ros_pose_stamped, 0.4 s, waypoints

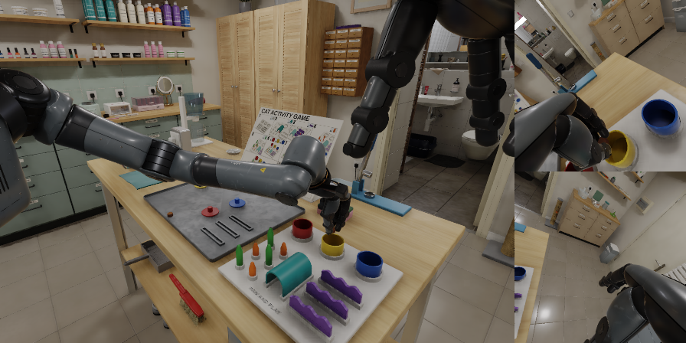R 650 -170 1263, 0 -1 -100, 100 0 0, 96, tips 17 -13 122, 29 106 123, 6 107 125, -18 107 121. L 737 179 947, -1 -1 -100, -83 -56 1, 8, tips 17 -34 123, 24 -57 125, 6 -59 125, -13 -42 58. Camera 493 -353 1319, 11 92 -38, 99 -12 -1
right_pose: {position: {x: 0.6497, y: -0.1695, z: 1.2634}, orientation: {x: 0.708, y: 0.706, z: -0.002, w: 0.002}}
right_gripper: {position: 0.0960}
right_thumb: {thumb_x: 0.0169, thumb_y: -0.0127, thumb_z: 0.1219}
right_index: {index_x: 0.0291, index_y: 0.1060, index_z: 0.1235}
right_middle: {middle_x: 0.0056, middle_y: 0.1070, middle_z: 0.1246}
right_ring: {ring_x: -0.0180, ring_y: 0.1068, ring_z: 0.1211}
left_pose: {position: {x: 0.7373, y: 0.1794, z: 0.9472}, orientation: {x: 0.884, y: -0.467, z: 0.000, w: 0.006}}
left_gripper: {position: 0.0081}
left_thumb: {thumb_x: 0.0169, thumb_y: -0.0338, thumb_z: 0.1235}
left_index: {index_x: 0.0244, index_y: -0.0574, index_z: 0.1247}
left_middle: {middle_x: 0.0056, middle_y: -0.0594, middle_z: 0.1250}
left_ring: {ring_x: -0.0135, ring_y: -0.0422, ring_z: 0.0575}

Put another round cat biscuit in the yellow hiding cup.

right_pose: {position: {x: 0.6496, y: -0.1681, z: 1.2636}, orientation: {x: 0.708, y: 0.706, z: -0.002, w: 0.002}}
left_pose: {position: {x: 0.7412, y: 0.1733, z: 0.9405}, orientation: {x: 0.884, y: -0.467, z: 0.002, w: 0.006}}
left_gripper: {position: 0.0000}
left_thumb: {thumb_x: 0.0177, thumb_y: -0.0421, thumb_z: 0.1211}
left_index: {index_x: 0.0244, index_y: -0.0526, index_z: 0.1232}
left_middle: {middle_x: 0.0056, middle_y: -0.0548, middle_z: 0.1227}
left_ring: {ring_x: -0.0134, ring_y: -0.0422, ring_z: 0.0574}
